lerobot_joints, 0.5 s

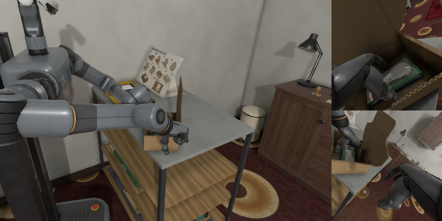R joints 9 108 -22 134 78 -25 24, 510 -272 966, 12 8 -99, 85 50 15, 39, tips 17 8 124, 27 84 125, 6 44 75, -13 40 67. L joints 38 37 -60 117 19 -79 62, 523 5 852, 0 0 -100, -97 25 0, 76, tips 17 0 123, 28 -92 125, 6 -93 125, -13 -40 66. Torso joints 619. Base. Camera 307 -894 1447, 23 86 -46, 97 -23 5
{"right_j1.pos": 9.2, "right_j2.pos": 108.3, "right_j3.pos": -21.6, "right_j4.pos": 134.1, "right_j5.pos": 77.6, "right_j6.pos": -24.8, "right_j7.pos": 23.5, "right_grip.pos": 41, "right_thumb_x.pos": 16.9, "right_thumb_y.pos": 8.3, "right_thumb_z.pos": 123.7, "right_index_x.pos": 26.9, "right_index_y.pos": 83.9, "right_index_z.pos": 125.3, "right_middle_x.pos": 5.6, "right_middle_y.pos": 43.9, "right_middle_z.pos": 74.8, "right_ring_x.pos": -13.1, "right_ring_y.pos": 40.5, "right_ring_z.pos": 66.6, "left_j1.pos": 38.1, "left_j2.pos": 36.7, "left_j3.pos": -59.6, "left_j4.pos": 117.0, "left_j5.pos": 19.2, "left_j6.pos": -79.4, "left_j7.pos": 61.6, "left_grip.pos": 79, "left_thumb_x.pos": 16.8, "left_thumb_y.pos": 0.1, "left_thumb_z.pos": 123.3, "left_index_x.pos": 27.7, "left_index_y.pos": -92.3, "left_index_z.pos": 125.0, "left_middle_x.pos": 5.6, "left_middle_y.pos": -93.0, "left_middle_z.pos": 124.8, "left_ring_x.pos": -13.1, "left_ring_y.pos": -40.0, "left_ring_z.pos": 66.3, "t1.pos": 619.2, "forward.pos": 0.0, "left.pos": 0.0, "turn_left.pos": 0.0}

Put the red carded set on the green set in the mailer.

{"right_j1.pos": 9.2, "right_j2.pos": 108.2, "right_j3.pos": -21.5, "right_j4.pos": 134.1, "right_j5.pos": 77.6, "right_j6.pos": -24.9, "right_j7.pos": 23.6, "right_grip.pos": 41, "right_thumb_x.pos": 17.0, "right_thumb_y.pos": 8.1, "right_thumb_z.pos": 123.6, "right_index_x.pos": 26.7, "right_index_y.pos": 83.9, "right_index_z.pos": 125.3, "right_middle_x.pos": 5.6, "right_middle_y.pos": 43.9, "right_middle_z.pos": 75.1, "right_ring_x.pos": -13.2, "right_ring_y.pos": 40.2, "right_ring_z.pos": 66.6, "left_j1.pos": 42.8, "left_j2.pos": 39.0, "left_j3.pos": -52.7, "left_j4.pos": 123.1, "left_j5.pos": 28.0, "left_j6.pos": -87.5, "left_j7.pos": 59.7, "left_grip.pos": 80, "left_thumb_x.pos": 17.0, "left_thumb_y.pos": 0.2, "left_thumb_z.pos": 123.3, "left_index_x.pos": 28.1, "left_index_y.pos": -92.5, "left_index_z.pos": 125.0, "left_middle_x.pos": 5.6, "left_middle_y.pos": -93.2, "left_middle_z.pos": 124.8, "left_ring_x.pos": -13.1, "left_ring_y.pos": -39.9, "left_ring_z.pos": 66.3, "t1.pos": 619.2, "forward.pos": 0.0, "left.pos": 0.0, "turn_left.pos": 0.0}
